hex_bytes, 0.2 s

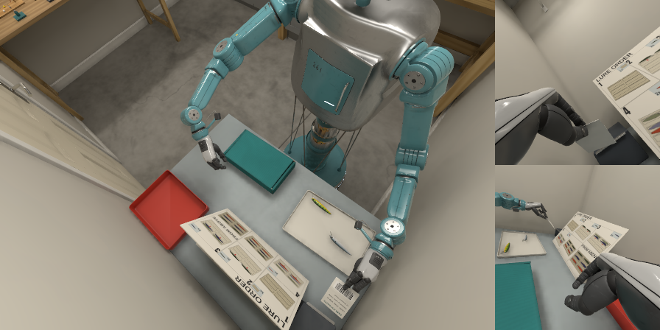R -187 868 395, 42 90 -12, 1 -14 -99, 8, tips 16 30 124, 15 63 125, 7 44 74. L 214 842 -45, -54 61 -57, 34 79 52, 0, tips 15 -38 124, 18 -48 125, 6 -45 63. Base. Camera 1005, -10 91 40, 99 11 0

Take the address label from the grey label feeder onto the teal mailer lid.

800800800800800800EAB800800800800800800800800800800800800800800800FFF8107F67FE80080080080080080066B6058C3
